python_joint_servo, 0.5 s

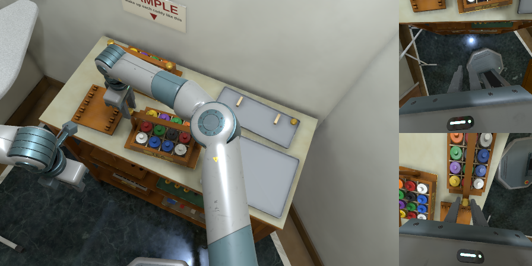R joints 102 -4 -106 59 -71 82 -14, 685 101 151, 0 0 -100, -96 27 0, 32. L joints 111 45 -87 137 -68 91 -100, 392 181 247, 0 0 -100, -23 -97 0, 17. Torso joints 659. Base. Camera 175 -137 1087, 43 0 -90, 7 -100 3
right.servo_j([1.775, -0.074, -1.854, 1.038, -1.248, 1.424, -0.238])
right.gripper.move(0.032)
left.servo_j([1.930, 0.777, -1.523, 2.399, -1.181, 1.584, -1.740])
left.gripper.move(0.017)
torso.move(0.659)
base.move(0.000, 0.000, 0.000)

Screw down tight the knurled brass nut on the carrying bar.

right.servo_j([1.732, -0.060, -1.765, 1.042, -1.335, 1.474, -1.385])
